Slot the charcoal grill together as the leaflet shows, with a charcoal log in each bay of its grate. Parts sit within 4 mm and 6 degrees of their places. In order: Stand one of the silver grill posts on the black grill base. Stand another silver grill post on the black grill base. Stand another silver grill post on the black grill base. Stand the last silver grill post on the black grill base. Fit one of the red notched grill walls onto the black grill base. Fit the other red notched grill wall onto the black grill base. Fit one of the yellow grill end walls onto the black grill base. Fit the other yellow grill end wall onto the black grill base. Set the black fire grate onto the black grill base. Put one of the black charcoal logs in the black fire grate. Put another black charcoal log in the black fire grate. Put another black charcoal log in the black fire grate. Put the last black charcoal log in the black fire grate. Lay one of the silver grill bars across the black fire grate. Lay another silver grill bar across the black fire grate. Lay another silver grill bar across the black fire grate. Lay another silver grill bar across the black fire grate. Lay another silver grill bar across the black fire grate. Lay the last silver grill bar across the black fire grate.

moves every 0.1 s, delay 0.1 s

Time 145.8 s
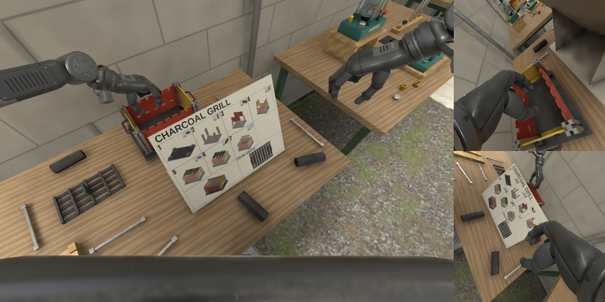C558 R572588345500600500405500532040t515519624i523574626m507574625r490541567l479539560e627541270 L430623368503600504421505439040t515480624i524425626m506426625r490459564l478460557e376552289 E500558

L457501455499499501500l500500502e473497454
L458502455r500501501e477495454
L459506455499500501500l501500501e481498454
L460511456498500500500
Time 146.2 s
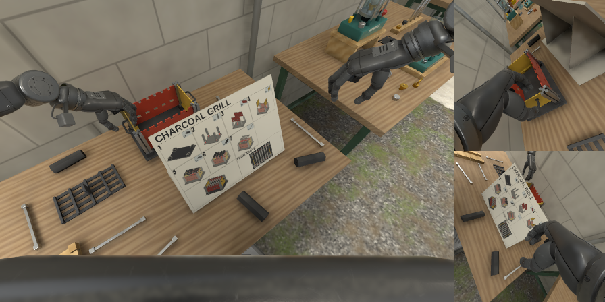C558 R572589346500600500405500532040t515519624i523574626m507574625r490541567l479539560e627541271 L413624351502600504421504439040t515481624i524425626m506426625r490460566l478461559e365551271 E500558

L461517458
L461523458498500501500
L461525458
L462525460499499501500
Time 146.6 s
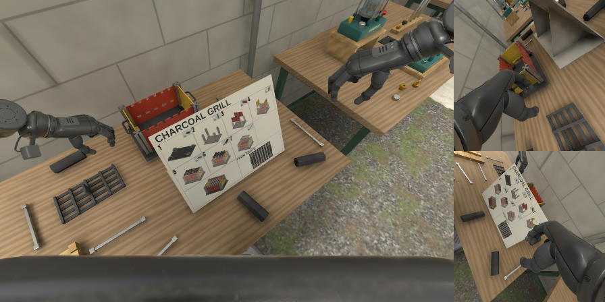C558 R572589346500600500405500532040t515519624i523574626m507574625r490541567l479539560e627541271 L397631334502600502421502439040t515481624i524425626m506426625r490460566l479460559e360552254 E500558

L462526460499499501500
L465526462
L469526467499500501500
L476524475
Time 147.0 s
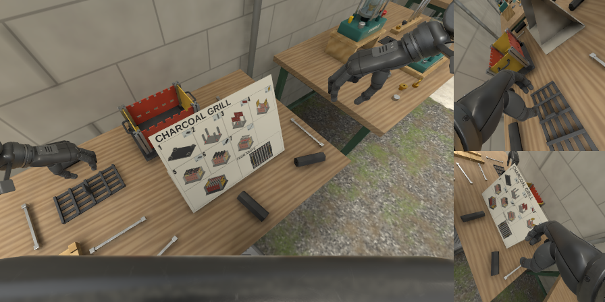C558 R572589346500600500405500532040t515519624i523574626m507574625r490541567l479539560e627541271 L383642319501600501422501438040t515481624i524425626m506426625r490460566l479460559e359551243 E500558

L485521484
L492517492
L498511497
L500505500
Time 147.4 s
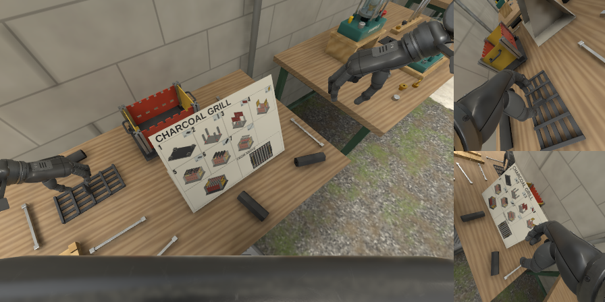C558 R572589346500600500405500532040t515519624i523574626m507574625r490541567l479539560e627541271 L377650313500600500422501438040t515481624i524425626m506426625r490460566l479460559e359552242 E500558

hold
hold
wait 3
L501499501
hold
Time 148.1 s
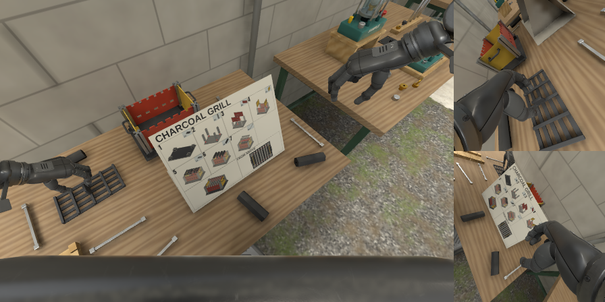C558 R572589346500600500405500532040t515519624i523574626m507574625r490541567l479539560e627541271 L377651313500600500422500438040t515481624i524425626m506426625r490460566l479460559e359552243 E500558

L501499501
hold
hold
L501501500t500495500i500506500m500504500
L501504500
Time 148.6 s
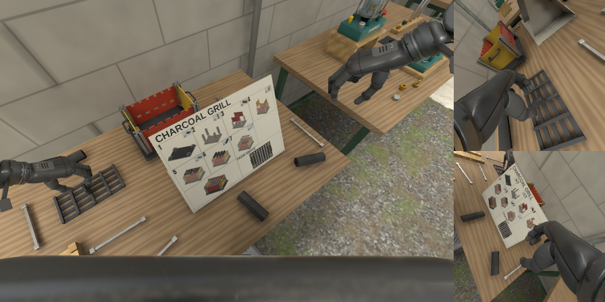C558 R572589346500600500405500532040t515519624i523574626m507574625r490541567l479539560e627541271 L377651313500600500422500438040t515481624i524425626m506426625r490460566l479460559e359552243 E500558

L500511500t500495500i500506500m500504500
L500517500t500495500i500506500m500504500
L500520500t500496500i500506500m500504500
L500519500500500501500t500496500i500506500m500504501
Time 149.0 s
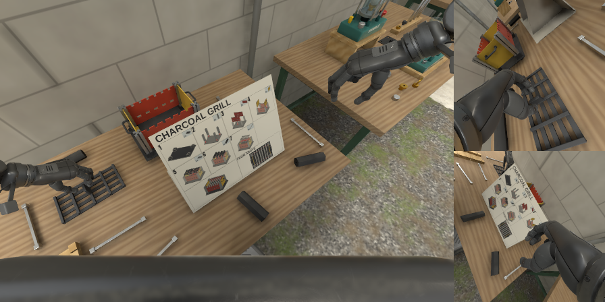C558 R572589346500600500405500532040t515519624i523574626m507574625r490541567l479539560e627541271 L377656313500600500422500438027t515474624i524434626m506432625r490460566l479460559e359553246 E500558

L500512500t500495500i500506500m500504501
L500506500t500495500i500506500m500505500
Lt500495500i500506500m500506500
L501500500t500495500i500507500m500506500
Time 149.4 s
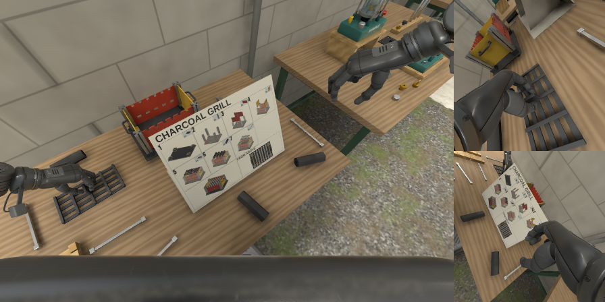C558 R572589346500600500405500532040t515519624i523574626m507574625r490541567l479539560e627541271 L377661313500600500422500438015t515469625i524441626m506437626r490460566l479460559e360556249 E500558

Lt500495500i500507500m500505500
Lt500495500i500502499m500506499
Lt500499500m500506500
Lm500505500
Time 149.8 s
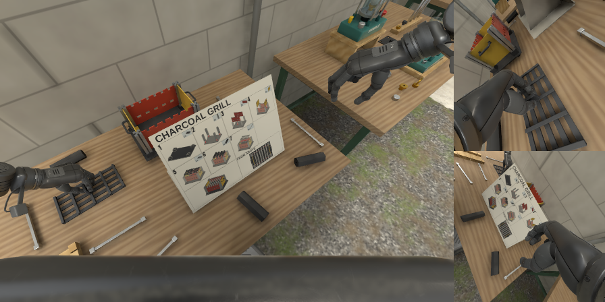C558 R572589346500600500405500532040t515519624i523574626m507574625r490541567l479539560e627541271 L377661314499600500422500438006t515465625i525445626m506444625r490460566l479460559e360556249 E500558

Lt501494498i499506499m500501499
Lt502483494i498510497m500505496r500499498l500500499
Lt503475490i497514495m499510493r500500497l500500497
Lt503473489i496514494m499511494
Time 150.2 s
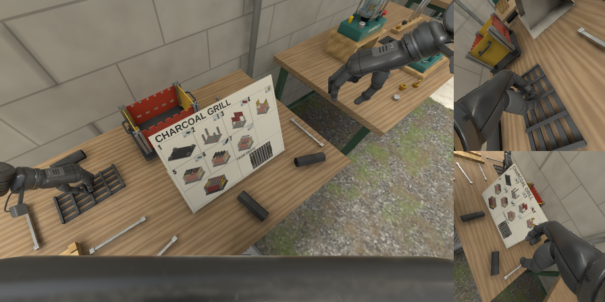C558 R572589346500600500405500532040t515519624i523574626m507574625r490541567l479539560e627541271 L377661314500600500422500438003t515464624i525446626m506445625r490460565l479460559e360556249 E500558

Li496514494r500500497
Lr500500497l501499498
Ll501499498
L500497500r500500497l501499498
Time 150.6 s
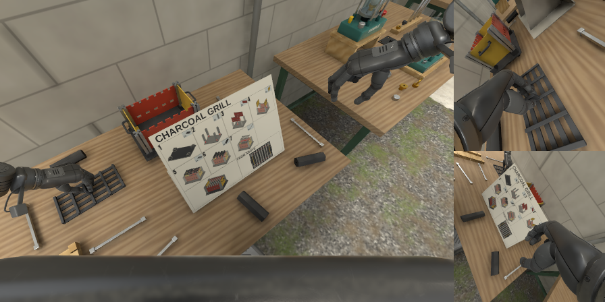C558 R572589346500600500405500532040t515519624i523574626m507574625r490541567l479539560e627541271 L377661314500600500422500438002t515463624i525446626m506445625r490460561l479460555e360556249 E500558

L501495500l500500498
L503487503
L507476508500500500500r500499497l500500498
L512464514
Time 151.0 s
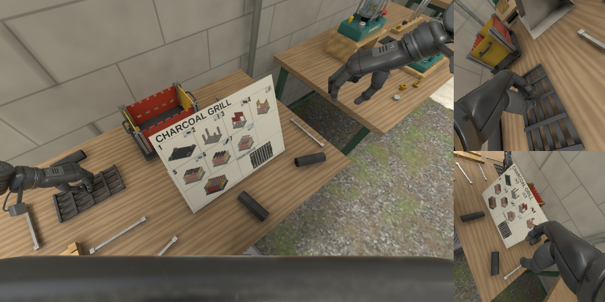C558 R572589346500600500405500532040t515519624i523574626m507574625r490541567l479539560e627541271 L378659314500600500422500438002t515463624i525446626m506445625r490460559l479460553e360555248 E500558

L518453520
L523448525i495514494m500512493r500499499l500499499
L524447528500501500500
L526448529
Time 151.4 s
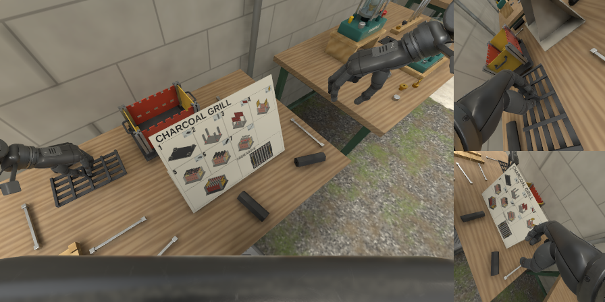C558 R572589346500600500405500532040t515519624i523574626m507574625r490541567l479539560e627541271 L385642322499600500422500438002t515463624i524446626m507445625r490459557l478459551e359552245 E500558

L526447529m498511494r499498499
L527451530
L528457532
Re499500500 L532466536500501500500e506495534
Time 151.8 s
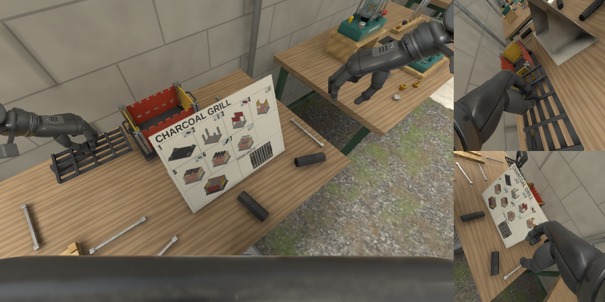C558 R572589346500600500405500532040t515519624i523574626m507574625r490541567l479539560e627541271 L395623334500600500421500439002t514463624i523446626m507445625r490457556l478458551e359551248 E500558

L535477540e509493542
L538487543
L540494544
L541496545
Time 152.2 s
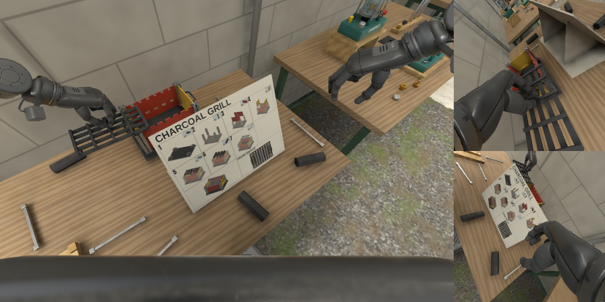C558 R572588346500600500405500532040t515519624i523574626m507574625r490541567l479539560e627540271 L408616350500600499420499440002t514463624i523446626m507445625r490457556l478458551e363549264 E500558

L541496545501501500500
L540496545
L539497544e533502547
L535500539e534500543
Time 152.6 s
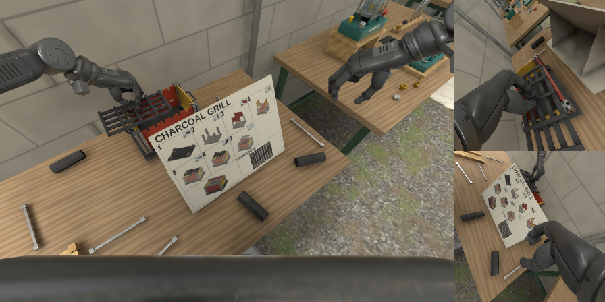C558 R572588345500600500405500532040t515519624i523574626m507574625r490541567l479539560e627540270 L424616368500600499420499440002t514463624i523446626m507445625r490457556l478458551e373550284 E500558

L529503532
L520506522
L511508512
L504506505
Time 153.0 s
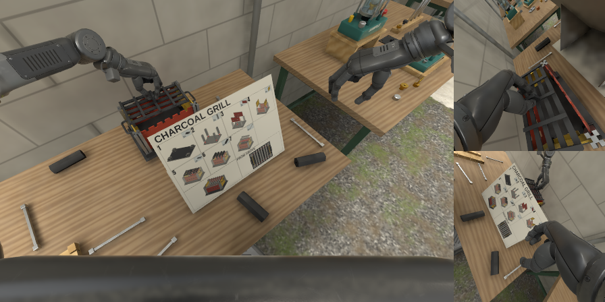C558 R572589345500600500405500532040t515519624i523574626m507574625r490541567l479539560e627540270 L435619380500600499420499440002t514463624i523446626m507445625r490457556l478458551e384551298 E500558

L501503501
hold
L500498498
L500497498500501500500t505474489i497513495m498512494
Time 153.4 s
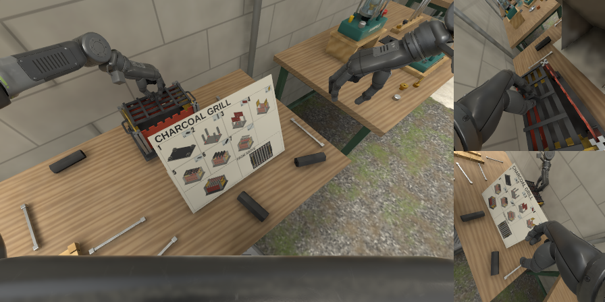C558 R572588345500600500405500532040t515519624i523574626m507574625r490541567l479539560e627540270 L435621381500600500420500440002t514463624i523446626m507445625r490457556l478458551e386553299 E500558

hold
hold
hold
hold
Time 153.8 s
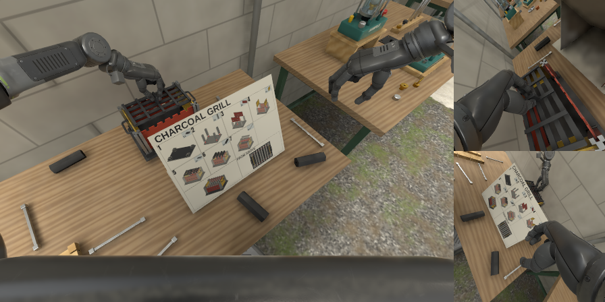C558 R572588345500600500405500532040t515519624i523574626m507574625r490541567l479539560e627540270 L435621381500600500419500441002t515463624i523445626m506446625r490457556l478458551e386553299 E500558

hold
L499496498
hold
hold
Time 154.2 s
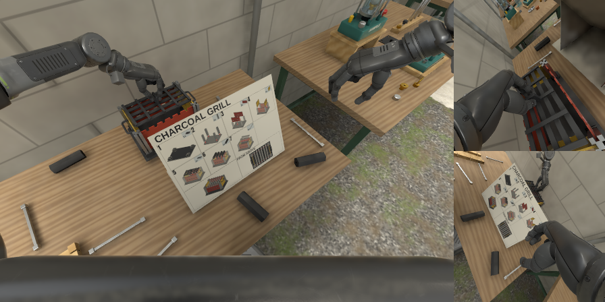C558 R572588345500600500405500532040t515519624i523574626m507574625r490541567l479539560e627540270 L435621381500600500419500441002t515463624i523445626m506446625r490457556l478458551e386553299 E500558

hold
L499496498501501498500
L498496497501502495500
L498496497501503495500
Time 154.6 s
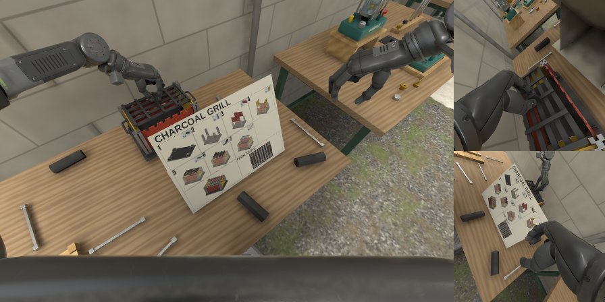C558 R572588345500600500405500532040t515519624i523574626m507574625r490541567l479539560e627540270 L435621381501600500419501442002t515463624i523445626m506446625r490457556l478458551e386554299 E500558

L498496498501503496500t503475489i498515494m499511494
L499496498
hold
Li497513494m500510494
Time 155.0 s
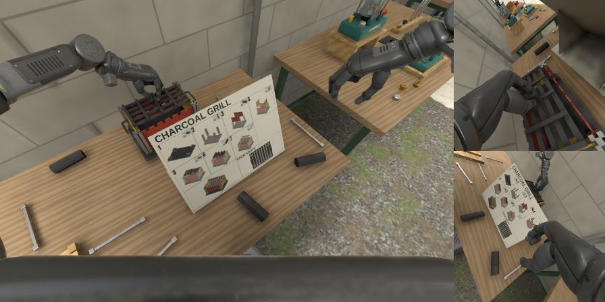C558 R572588345500600500405500532040t515519624i523574626m507574625r490541567l479539560e627540270 L435621380506600501417506444002t515463624i524446626m505446625r490457556l478458551e385556298 E500558

hold
hold
L500496499501499500500
hold
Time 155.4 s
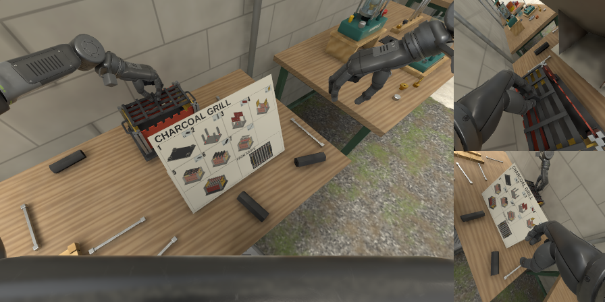C558 R572588345500600500405500532040t515519624i523574626m507574625r490541567l479539560e627540270 L435621380506600501417506444002t515463624i524446626m505445625r490457556l478458551e385556298 E500558

L500497499501498500500
L501499499501498500500
L501501498
L501503498
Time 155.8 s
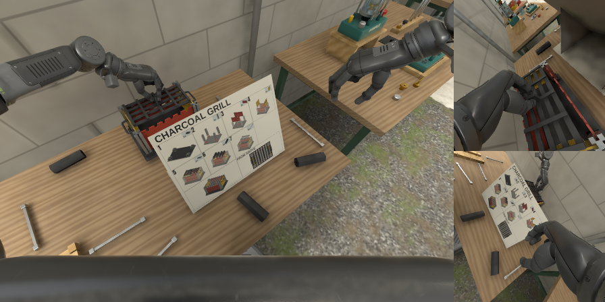C558 R572588345500600500405500532040t515519624i523574626m507574625r490541567l479539560e627540270 L435622381506600503419506442002t515463624i524446626m505445625r490457556l478458551e384556297 E500558

L500505499
L500504499
L500502499
L500499499
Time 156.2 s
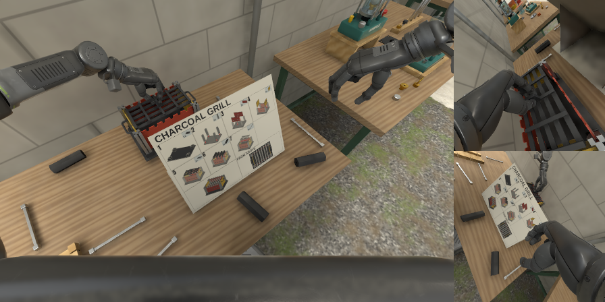C558 R572588345500600500405500532040t515519624i523574626m507574625r490541567l479539560e627540270 L435625380506600502419506442002t515463624i524446626m505446625r490457556l478458551e385558297 E500558

hold
hold
hold
L500494499
L500491499
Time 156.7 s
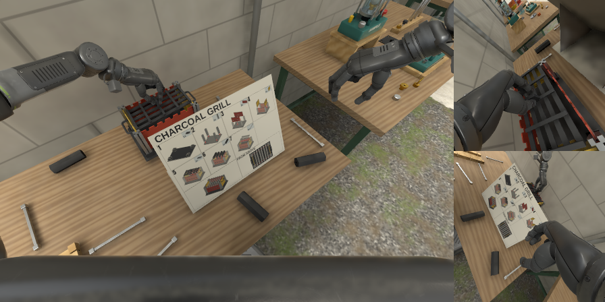C558 R572588345500600500405500532040t515519624i523574626m507574625r490541567l479539560e627540270 L435625380506600503419507442002t515463624i524446626m505446625r490457556l478458551e385558297 E500558

L500486499
L500483498
L500485498
L500489498
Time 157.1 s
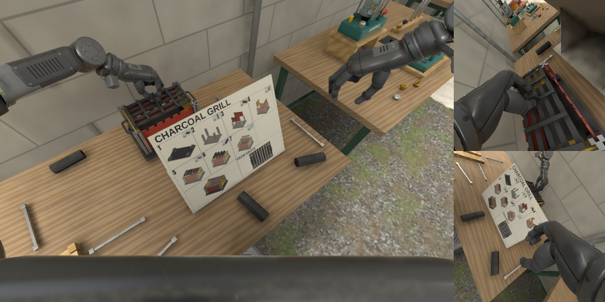C558 R572588345500600500405500532040t515519624i523574626m507574625r490541567l479539560e627540270 L435621380506600503419507442002t515463624i524446626m505445625r490457556l478458551e384556297 E500558

Le501495502
hold
Lt502475489
L500497499
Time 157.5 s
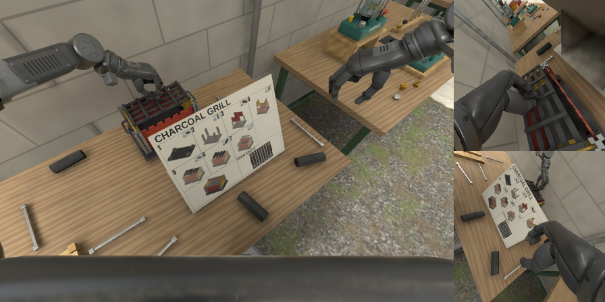C558 R572588345500600500405500532040t515519624i523574626m507574625r490541567l479539560e627540270 L435620380506600503419506442002t515463624i524446626m505445625r490457556l478458551e384555297 E500558

hold
hold
hold
L500498498501498500500
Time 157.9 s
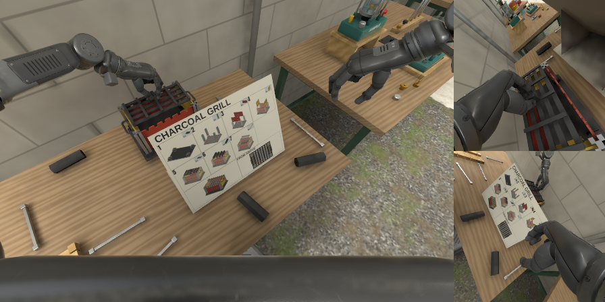C558 R572588345500600500405500532040t515519624i523574626m507574625r490541567l479539560e627540270 L435620380506600503419506442002t514463624i524446626m505445625r490457556l478458551e384555297 E500558

L500499498501497501500
L499500498
L499499499500498501500
hold
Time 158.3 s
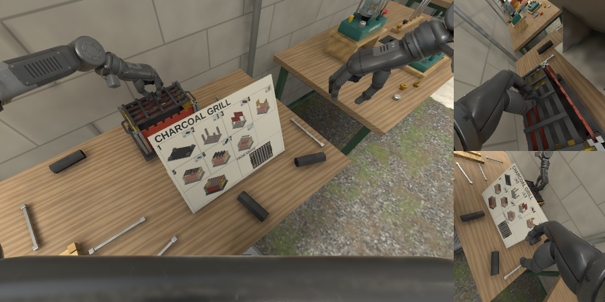C558 R572588345500600500405500532040t515519624i523574626m507574625r490541567l479539560e627540270 L435621380505600504420506440002t514463624i524446626m505445625r490457556l478458551e383554297 E500558

hold
hold
hold
hold
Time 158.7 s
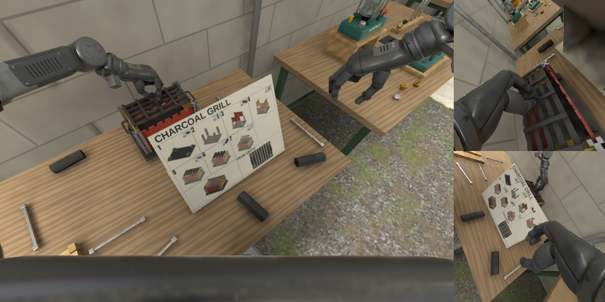C558 R572588345500600500405500532040t515519624i523574626m507574625r490541567l479539560e627540270 L435621380505600503421506439002t514463624i524446626m505445625r490457556l478458551e383554297 E500558

hold
hold
L500497499501499500500
L501499499501498501500
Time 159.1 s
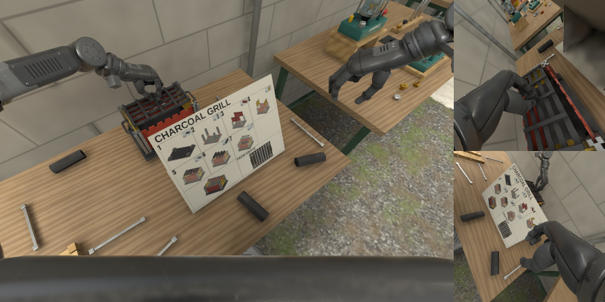C558 R572588345500600500405500532040t515519624i523574626m507574625r490541567l479539560e627540270 L435621380505600504421506439002t514463624i524446626m505445625r490457556l478458551e383554297 E500558

L500502499
L500503499
L500504499
L501504499
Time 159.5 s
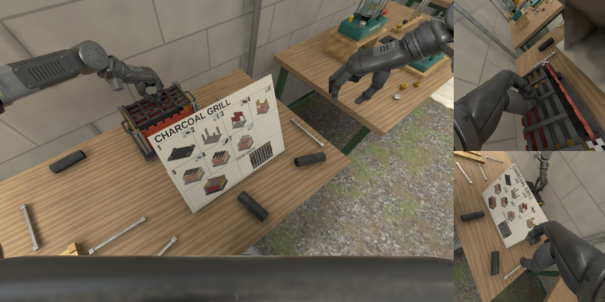C558 R572588345500600500405500532040t515519624i523574626m507574625r490541567l479539560e627540270 L435623380504600504422505438002t514463624i524446626m505445625r490457556l478458551e383555297 E500558

L500502499
L500500499
hold
hold
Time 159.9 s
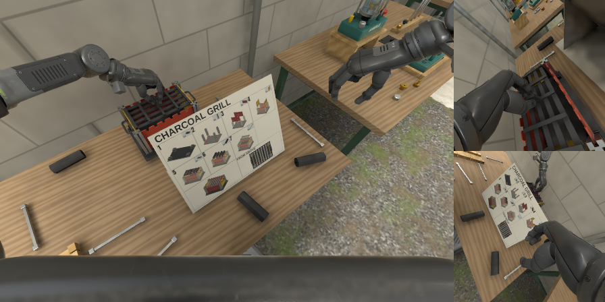C558 R572588345500600500405500532040t515519624i523574626m507574625r490541567l479539560e627540270 L435625381504600504422505438002t514463624i524446626m505445625r490457556l478458551e384556297 E500558

hold
L500502498
L500509498
L500519498
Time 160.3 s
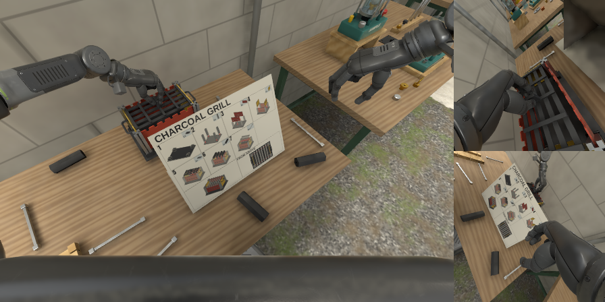C558 R572588345500600500405500532040t515519624i523574626m507574625r490541567l479539560e627540270 L435627380504600504422505438002t514463624i524446626m505445625r490457556l478458551e384557297 E500558

L500525499e507514505
L500528499500499499500e507515503
L499526499e507515503
L500520498
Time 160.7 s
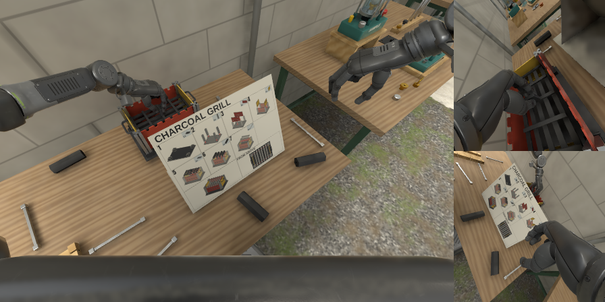C558 R572588345500600500405500532040t515519624i523574626m507574625r490541567l479539560e627541270 L435638380504600504422506437002t514463624i524446626m505445625r490457556l478458551e386562298 E500558

L500513498
L500505499
hold
hold
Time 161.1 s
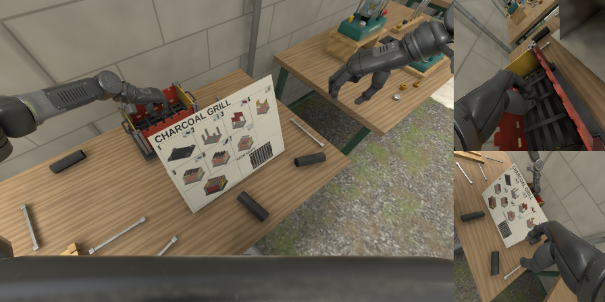C558 R572589345500600500405500532040t515519624i523574626m507574625r490541567l479539560e627541270 L435644380505600504422506437002t514463624i524446626m505445625r490457556l478458551e388566298 E500558

L500497499
hold
hold
hold
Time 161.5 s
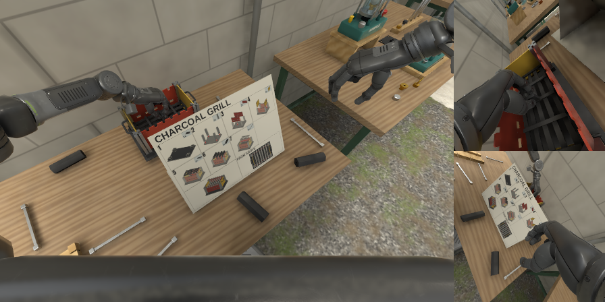C558 R572589345500600500405500532040t515519624i523574626m507574625r490541567l479539560e627541270 L435644380505600504422506437002t514463624i524446626m505445625r490457556l478458551e388567298 E500558

L500497499t502481493i498510496m500509496
L500496499t501493498i499503499m500503499
L500491498t500501500i500499500m500499500
L500485498t500501500i500499500m500499500
L499474498t500501500i500498500m500498500
L498466498t500502500i500498500m500498500
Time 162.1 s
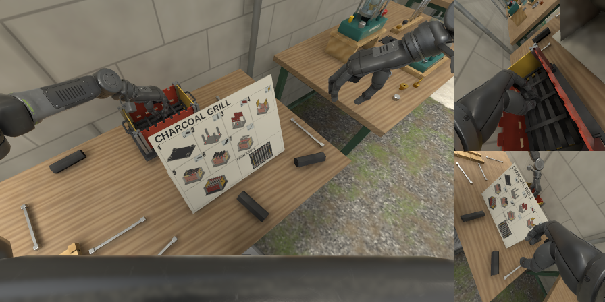C558 R572589345500600500405500532040t515519624i523574626m507574625r490541567l479539560e627541270 L435641381505600504422506437006t514465625i524445626m505444625r490457556l478458551e387565298 E500558

L496461498500498501500t500505500i499493500m500494500r500501501l500501501e490474495
L492462496499496501500t501510500i500488500m500489500r500501502l500500503e490472495
L483468494498492502500t501514500i500484500m500484500r500502506l500501504e488475492
L475478491496488503500t501516500i500482500m501482500r500501504l501503504
